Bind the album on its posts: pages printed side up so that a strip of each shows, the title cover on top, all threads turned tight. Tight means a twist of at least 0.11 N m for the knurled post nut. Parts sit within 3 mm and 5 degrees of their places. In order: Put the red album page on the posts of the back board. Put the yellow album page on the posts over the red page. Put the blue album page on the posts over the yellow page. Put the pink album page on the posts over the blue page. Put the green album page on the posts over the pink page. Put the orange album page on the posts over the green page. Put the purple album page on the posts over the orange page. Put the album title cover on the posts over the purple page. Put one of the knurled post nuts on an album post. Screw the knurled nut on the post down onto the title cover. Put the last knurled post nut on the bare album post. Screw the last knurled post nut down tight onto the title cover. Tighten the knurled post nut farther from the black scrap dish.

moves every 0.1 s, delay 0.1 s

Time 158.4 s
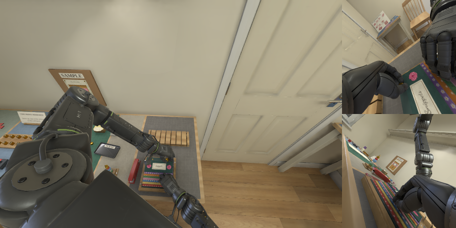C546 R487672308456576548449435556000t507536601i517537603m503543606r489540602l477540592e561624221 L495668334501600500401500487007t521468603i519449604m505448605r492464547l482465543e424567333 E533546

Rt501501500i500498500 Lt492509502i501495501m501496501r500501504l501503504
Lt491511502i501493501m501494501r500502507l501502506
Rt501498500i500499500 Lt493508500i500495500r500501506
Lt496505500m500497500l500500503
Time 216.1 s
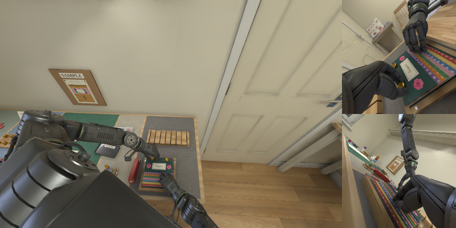C546 R487671308456576548449435557000t508535602i517538604m503542607r490551601l477540592e561624221 L475668335500600500400500500014t514475605i520449605m506448606r492466554l482467549e404574314 E533546

L501499499500473500500t500501500i500499500m500499500
L502499498500469499500t500502500i500498500m500498500e488511479
L503499497500463499500t500503500i500498500m500497500
L502499499500456499500t500503500i500497500m500497500e484540445
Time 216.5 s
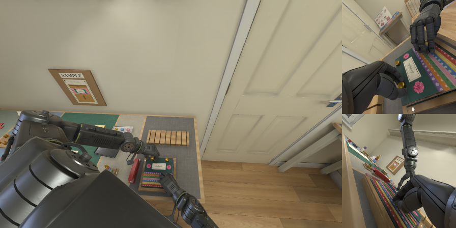C546 R487671308456576548449435557000t508535602i517538604m503542607r490551601l477540592e561624221 L475668335499600500403499478016t514476605i520448605m506447606r492466553l482467548e402574312 E533546

L500499502501447500500t500504500i500496500m500495500r500500501l500500501
L496499504502439500500t500502500i500497500
L493499504502434501500t499500500m500498500r500500502
L492499503502431501500t499499499m500501499l501500501
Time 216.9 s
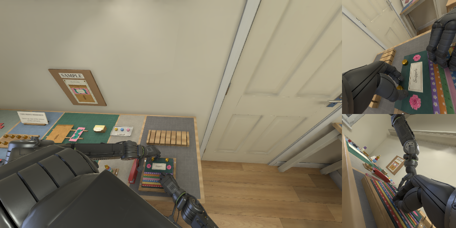C546 R487671308456576548449435557000t508535602i517538604m503542607r490551601l477540592e561624221 L477669334501600498424500435024t514480605i520444605m506442606r492466554l482467549e399588295 E533546

L494499501501440501500t499493499i500505500m499506499l501500501
L496499500500460501500
L498500499500490501500m500505500e508509490
L500500500500525501500t500493498i499503499m500502499
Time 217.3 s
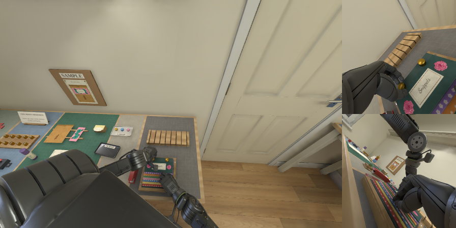C546 R487671308456576548449435557000t508535602i517538604m503542607r490551601l477540592e561624222 L475668336501600500478500402016t513475604i520447605m505446605r492466555l482467550e408607271 E533546

L501501499500553501500t502483494i499507497m500506497r500500498l500500498
L502501499500570500500t502478490i498509496m499509495
L500500499500572500500t502479491r500500497
L498499501499562500500t501478491i499505498m500510496l501500498
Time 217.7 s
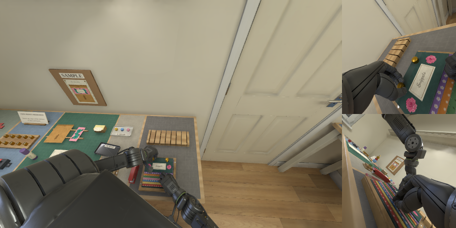C546 R487671308457576548449435557000t508535602i517538604m503542607r490551601l477540592e561624222 L476669335500600500443500418009t514472604i519452603m505448604r492466554l482467548e401597284 E533546

L494497503500550500500t498485493i500503499m500509496r500500498e505444567
L491497504500542500500t499488495i499507498m500507498r500500498l501500498e510457550
L491497505501532500500t499491496i499508498m500505498l500500499
L493497505501510500500t497500500i500503499m500501500r499500500l500500501
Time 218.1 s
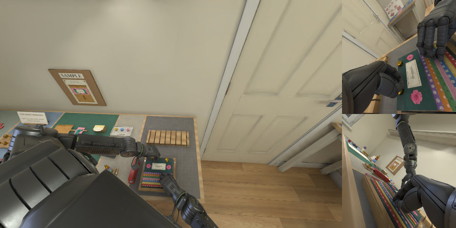C546 R486671308456576548449435557000t508535602i517539604m503542607r490551601l477540592e560624221 L476669334500600499406499467000t517458599i519452604m505453602r492466551l483467546e400579307 E533546

L496497504500489500500t495514504i500497500m500495501r499500503l500500503e494503490
L497497503500473500500t493521506i500493501m500492502r500500504e488518470
L497497502500465499500t491524506i500494501m500492502r500500504
L498498502501451500500t490524506r500500502l500500502e492553427
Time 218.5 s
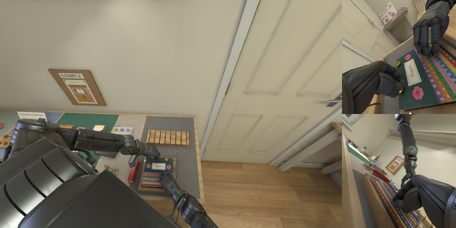C546 R486671308456576548449435556000t508535602i517539604m503542607r490551601l477540592e560624221 L475669334500600499405500469000t520460600i519448604m505448604r491466553l482467548e400578308 E533546

L497500503501437500500t490519502
L494500504501425501500t495508501
L491499503501421502500t500493500i500502500m500502500
L491499501501438502500t503490499m500502499
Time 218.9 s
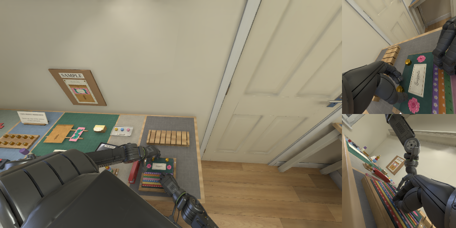C546 R487671308456576548449435557000t508535602i517539604m503542607r490551601l477540592e561624221 L477669335501600499436500423029t510485605i520444605m505443605r491466555l482467550e401597284 E533546

L495499499501465501500t504476494i499508498m500508497r500500499l500500499
L498500499501504501500t502494499i500504500m500504500r501500500l501500500
L500500500501538500500t502486496i499506498m500505498r500500499l500500499
L502501500500563500500t504473488i498513495m499512495r500500498l500500498
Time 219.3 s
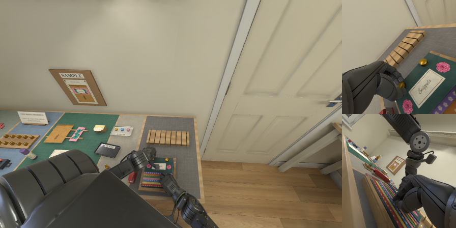C546 R487671308456576548449435556000t508535602i517539604m503542607r490551601l477540592e560624222 L474668336500600500479500402013t512473604i519448605m505447604r492466555l482467550e412610266 E533546

L502501499500574500500t505464481i498516493m499515492l500500498
L500500500499569500500t504468483i499512495m500513493r500500498l501500498
L497498502499558500500t503471485i499507498m501514494r500500498l501499498e496429590
L493497503500548501500t499486493m500508497r500500498
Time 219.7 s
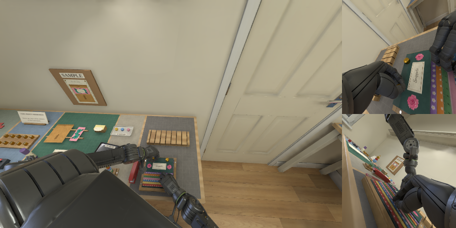C546 R487671308457576548449435557000t507535602i517538604m503542607r490551601l477540592e562624221 L477669334500600500421501439000t517461600i519454603m504452603r492466553l482467548e400591292 E533546

L490497504500538500500t500495498i498508497m499504499
L491498503501516500500t499501501i499505498m499500500
L493498503500492500500t498514505i500498500m501494502r500500502l500501502e496499495
L495498501500474500500t497524508i500494501m501490503r500500503e489518470
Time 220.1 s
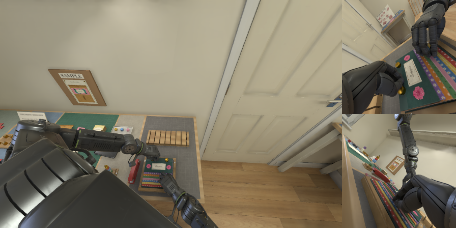C546 R486671308456576548449435557000t509535602i517539604m503542607r490551601l477540592e560624221 L476669335500600500402500479000t516453597i520450605m504454603r492466551l483466546e401577309 E533546

Rt499497500 L496499500500463500500t496527508m501490503l500501502
L496499500501448500500t496531508m500494501r500500502
L493500502501434501500t494534507l500500502
L491500504501423501500t492530504i500499500r500500501
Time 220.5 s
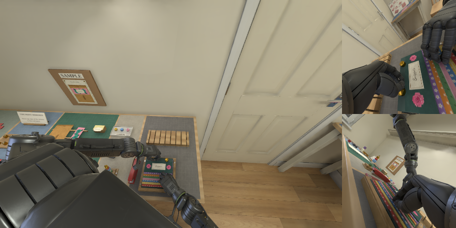C546 R486671308456576548449435556000t508534601i517539604m503542607r490551601l477540592e560624221 L477668334501600499413500450007t518464601i520444605m505444605r492466554l482467548e398586298 E533546

L490499503501421501500t497504501i500503500m500503500
L492498501501440501500t500489500i500505500m500504501
L495499499501468501500t502484499m500504500
Rt500499501 L498500499501508501500t502480496i499506498m500505498r500500499l500500499
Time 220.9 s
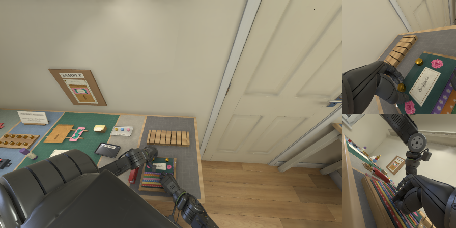C546 R487671308456576548449435556000t508534601i517538604m503541606r490551601l477540592e561624222 L475668336501600500472500404026t511485606i520446606m505446605r492466555l482467550e411609267 E533546

L500501499501541501500t501494499i500501500m500502500r500500501l501500500
L502501499500565500500m500501500l500500501
L502500498499574500500t500496499i500502500m500501500r499500500l500500501
L499500499499568500500t500489497i499505499m500505498r500500498l500500498
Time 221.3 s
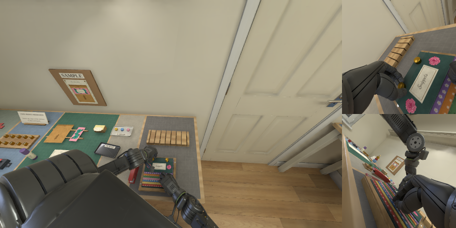C546 R487671308456576548449435556000t508534601i517538604m503542607r490551601l477540592e561624222 L475669335500600501450501414014t513475605i520449605m505447606r492466556l482467550e405603274 E533546

L495499501499557500500t501487496i499505498m500505498e495429590
L492499504500547500500t500498500i500498500m500499500r500500501l501500500
L492498506501539500500r500500501l500500501
L493498506501526500500t497503501m500497501
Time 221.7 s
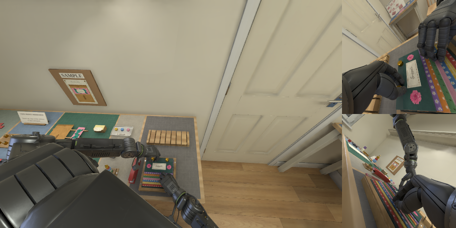C546 R487671308456576548449435556000t508534601i517538604m503542607r490551601l477540592e561624221 L476669334500600499406500465006t515470604i519453604m505451604r492466554l482467549e400582303 E533546

L496498505t494503501m500499501
Lt493502500
Lt494500499
hold
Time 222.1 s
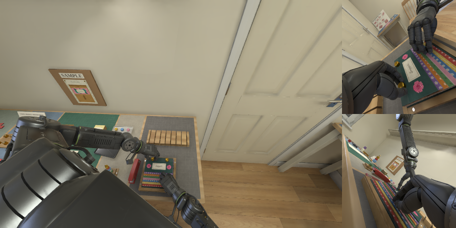C546 R487671308456576548449435557000t508534601i517538604m503542607r490551601l477540592e561624221 L475669335500600500401500487014t513475605i520448605m505447606r492466555l482467550e402576310 E533546

Lt498498499m500502499
Lt499497499
L500499499500497500500t500502499i501495500m500496499
L501499499500486500500i501494500m500495499e494505489
